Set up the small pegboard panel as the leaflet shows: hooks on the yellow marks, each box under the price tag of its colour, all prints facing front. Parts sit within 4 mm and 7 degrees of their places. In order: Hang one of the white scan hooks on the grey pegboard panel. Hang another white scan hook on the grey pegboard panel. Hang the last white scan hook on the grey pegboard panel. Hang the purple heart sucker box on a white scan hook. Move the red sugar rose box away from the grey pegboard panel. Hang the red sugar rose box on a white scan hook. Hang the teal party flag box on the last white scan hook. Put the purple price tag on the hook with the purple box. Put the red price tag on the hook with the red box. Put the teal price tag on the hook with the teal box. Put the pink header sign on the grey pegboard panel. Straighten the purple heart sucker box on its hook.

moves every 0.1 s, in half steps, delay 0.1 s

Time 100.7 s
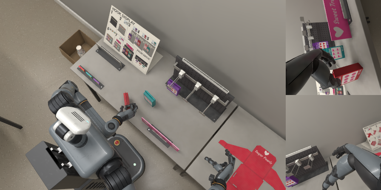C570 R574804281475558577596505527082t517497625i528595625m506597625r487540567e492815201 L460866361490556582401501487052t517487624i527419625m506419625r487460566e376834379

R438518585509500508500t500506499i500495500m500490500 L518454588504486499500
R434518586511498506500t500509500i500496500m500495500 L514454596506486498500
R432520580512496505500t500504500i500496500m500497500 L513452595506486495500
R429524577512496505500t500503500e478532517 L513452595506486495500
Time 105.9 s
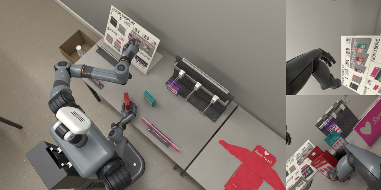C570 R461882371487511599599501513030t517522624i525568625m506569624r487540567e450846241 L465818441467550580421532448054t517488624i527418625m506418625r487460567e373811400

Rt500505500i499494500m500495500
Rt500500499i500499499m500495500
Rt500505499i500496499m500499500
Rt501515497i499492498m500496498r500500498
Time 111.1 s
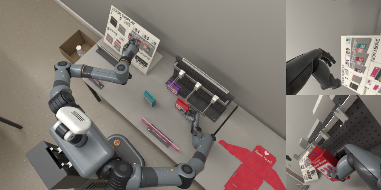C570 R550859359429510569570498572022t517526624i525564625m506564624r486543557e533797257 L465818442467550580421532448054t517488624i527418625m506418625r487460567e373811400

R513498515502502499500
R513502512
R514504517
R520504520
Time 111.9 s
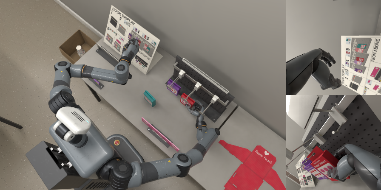C570 R558860368429509570570497571022t516526624i525564625m506564624r486543557e531801270 L465818441467550580421532448054t517488624i527418625m506418625r487460567e373811400

R510502512
hold
hold
hold
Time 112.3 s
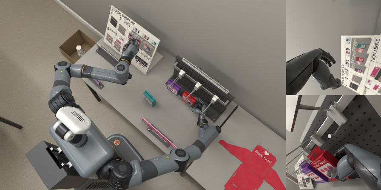C570 R560860370429509570570497571022t516526624i525564625m506564624r486543557e528802275 L465818442467550580421532448054t517488624i527418625m506418625r487460567e373811400

hold
Rt502519495i499490497m500492497
Rt501506499i500496499m500497499
Rt500499500i500501500m500501500
Rt500499500i500501500m500501500
Rt500499500i500502500m500502500
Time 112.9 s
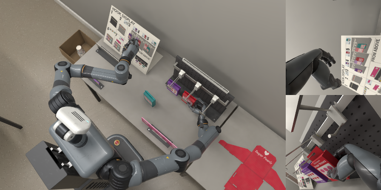C570 R560860370430509570570497571024t516524624i525565625m506565625r486543557e529802275 L465818442467550580421532448054t517488624i527418625m506418625r487460567e373811400

Rt500499500i500502500m500502500
Rt500496500i501507500m500506500r500499501
Rt500492500i501510500m500510500r500499505
Rt500494500m500508500r500498506
Rt501497500r500498506
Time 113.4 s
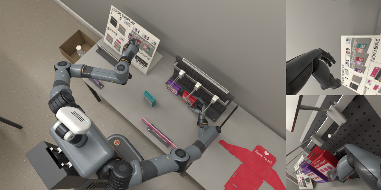C570 R560860370430509570570497571036t516519624i526572625m506572625r487542558e529802275 L465818442467550580421532448054t517488624i527418625m506418625r487460567e373811400

Rr500499505
hold
R503498497t500499500i500501500m500502500r500500502
R514498485t500498500i500502500m500503500
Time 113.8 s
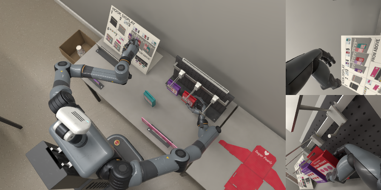C570 R560860370430509570570497571044t517516624i526577625m506576625r487540566e529802275 L465818442467550580421532448054t517488624i527418625m506418625r487460567e373811400

R526496472t500499500m500502500
R532500451497498500500t500496500i500505500m500504500
R526504432497496500500
R499514416497492500500e514488459
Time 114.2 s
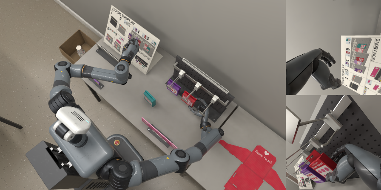C570 R564860364429510570570498571048t517514624i526579625m506579625r487540566e529802274 L465818442467550580421532448054t517488624i527418625m506418625r487460567e373811400

R471522409496488498500
R453526411492490497500
R439522420488490495500
R435514446486494493500
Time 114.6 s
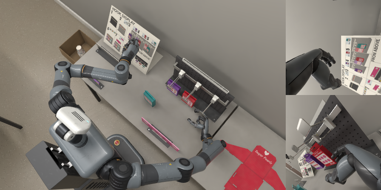C570 R560864346425514565566499576054t517512624i527582625m506582625r487540566e533798261 L465818442467550580421532448054t517488624i527418625m506418625r487460567e373811400

R438508471486498493500
R454504490489498496500
R470500499492500497500
R473500505492500497500
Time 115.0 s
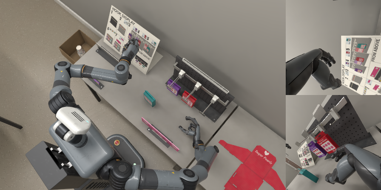C570 R548867338425523562564505577054t517512624i527582625m506582625r487540566e535789251 L465818441467550580421532448054t517488624i527418625m506418625r487460567e373811400

R465500509489502496500
R446496520486504493500
R427496532482506489500
R413496543480506486500
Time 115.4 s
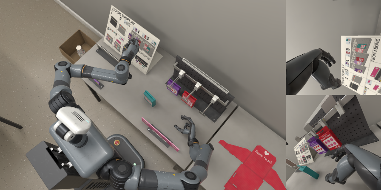C570 R540867340427531561566509575054t517512624i527582625m506582625r487540566e536783248 L465818441467550580421531448054t517488624i527418625m506418625r487460567e373811400

R407496551478506484500
R407494554481506482500
R411494553486506481500
R430492544493504485500
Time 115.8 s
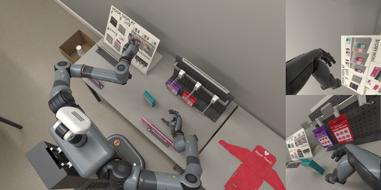C570 R520867350434548558570512570054t517512624i527582625m506582625r487540566e536780245 L465818442467550580421532448054t517488624i527418625m506418625r487460567e373811400

R451492535498502489500
R470494526502502493500
R483494520503502495500
R484490524506502495500
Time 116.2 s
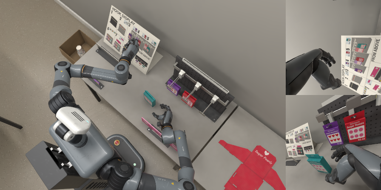C570 R508866358439555557573509568054t517512624i527582625m506582625r487540566e532794239 L465818441467550580421532448054t517488624i527418625m506418625r487460567e373811400

R482486531509504495500
R485484534510504496500
R491486529510504496500
R496490520
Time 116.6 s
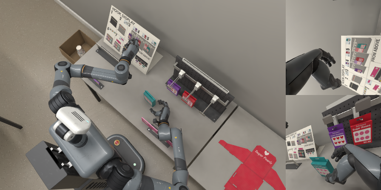C570 R505863364442554561574503567054t517512624i527582625m506582625r487540566e526806237 L465818441467550580421532448054t517488624i527418625m506418625r487460567e373811400

hold
R500498503
R500500500502500499500
hold
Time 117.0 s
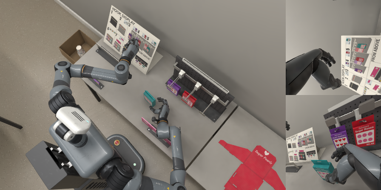C570 R505862366444553563575501566054t517512624i527582625m506582625r487540566e524810237 L465818442467550580421532448054t517488624i527418625m506418625r487460567e373811400

hold
R496504514501502502500
R492508531
R486512536501502502500
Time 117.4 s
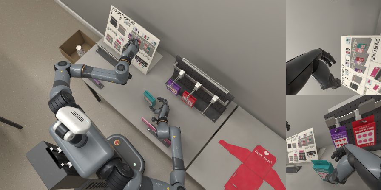C570 R505862367444553564575500566054t517512624i527582625m506582625r487540566e523812237 L465818441467550580421532448054t517488624i527418625m506418625r487460567e373811400

R483516536
R479520531
R477520528t500504500i500498500m500497500
R480520523t500506500i500495500m500495500
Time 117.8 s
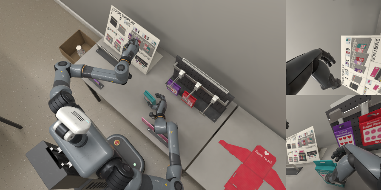C570 R501866375444552565576500565054t517512624i527582625m506582625r487540566e520819244 L465818442467550580421532448054t517488624i527418625m506418625r487460567e373811400

R484516519m500495500
R491508511t500504500i500495500m500495500
Rt500504500i499494500m500495500
Rt500504500i499494500m500495500
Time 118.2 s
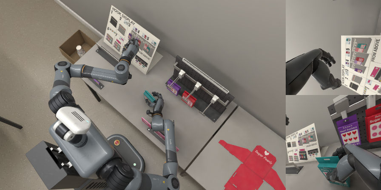C570 R498869379444552565576500565043t517517624i526577625m506576625r487540566e517824247 L465818442467550580421532448054t517488624i527418625m506418625r487460567e373811400

Rt500504500i499493500m500495500
Rt500505500i499493500m500495500
Rt500505500i499493500m500495500
Rt500506500i499493500m500495500
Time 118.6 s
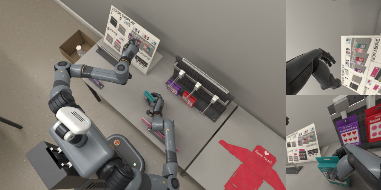C570 R498869379444552565576500565030t517522624i525569625m506570625r487540566e516824247 L465818441467550580421532448054t517488624i527418625m506418625r487460567e373811400

Rt500501500i500497500m500495500
Ri500498499m500495500
Rt500508498i499494498m500498499
Rt501518495i499490497m500495497r500500498
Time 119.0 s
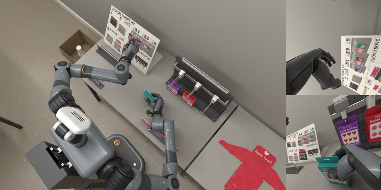C570 R498869379444552565576500565025t517523624i525565625m506565625r487540566e516824247 L465818441467550580421532448054t517488624i527418625m506418625r487460567e373811400

Rt502526492i499487496m500492496r500500497
R500496500t503526492i499486496m500490496r500500497
R502480499r500500497
R509466495500500497500r500500497
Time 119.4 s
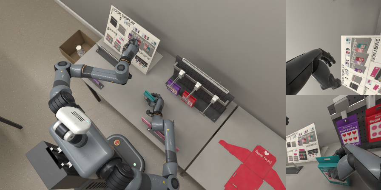C570 R498869379444552565576500565022t516526623i525564625m506565624r487540564e516824247 L465818442467550580421532448054t517488624i527418625m506418625r487460567e373811400

R533468474501496492500i499485495r500500497
R560480453501490486500
R572486446501488486500r500501497
R572490449500490487500
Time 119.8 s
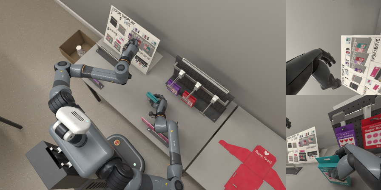C570 R504863374445555563573495568022t516526624i525564625m506565624r487540560e523814243 L465818442467550580421532448054t517488624i527418625m506418625r487460567e373811400

R554494459498494489500
R532496470498496491500r500501498
R517496477
R517496477497496497500
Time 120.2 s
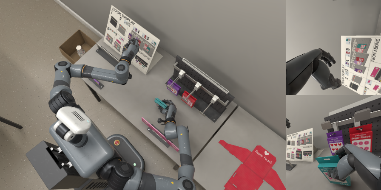C570 R515862365447560560569490571022t516526624i525564625m506565624r487541557e532795242 L465818442467550580421532448054t517488624i527418625m506418625r487460567e373811400

R525498462497496497500
R539496445496494495500
R555494432496494501500
R573488429497496505500
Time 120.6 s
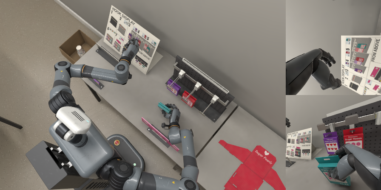C570 R521861357447563557567489573022t516526624i525564625m506565624r487542556e535784241 L465818442467550580421532448054t517488624i527418625m506418625r487460567e373811400

R588484434497498508500
R595482445496498511500
R601478455498498513500t505525492r500501500
R603476464500500513500
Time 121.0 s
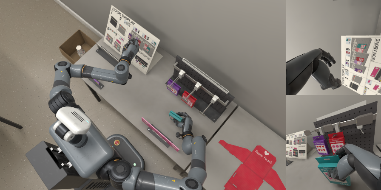C570 R539858343443560556566493574022t516526624i525564625m506565624r487542556e536769241 L465818441467550580421532448054t517488624i527418625m506418625r487460567e373811400

R597478472499502511500
R585480476501502510500
R565482483501500507500
R542490487500500506500
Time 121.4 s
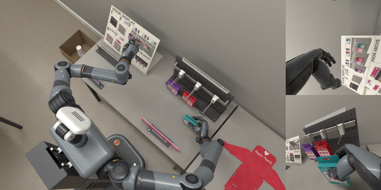C570 R560852337439555557567498574022t517526624i525564625m506564624r486543556e536766245 L465818442467550580421532448054t517488624i527418625m506418625r487460567e373811400

R522494494
R509498498
hold
hold
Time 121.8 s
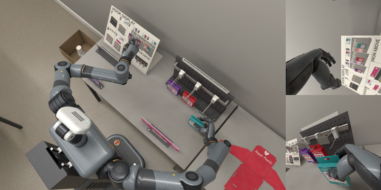C570 R566851335437553557567500574022t517526624i525564625m506564624r486543556e536766247 L465818442467550580421532448054t517488624i527418625m506418625r487460567e373811400

hold
R506496510502502499500
R515492521503504500500
R519490526503504500500
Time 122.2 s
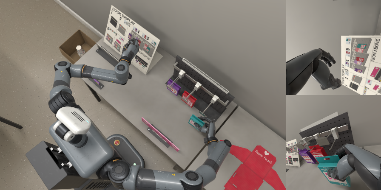C570 R567850336438553558568499573022t517526624i525564625m506564624r486543556e536766247 L465818441467550580421532448054t517488624i527418625m506418625r487460567e373811400

R521490524504506499500
R517492523
R516494518503504500500
R513496515
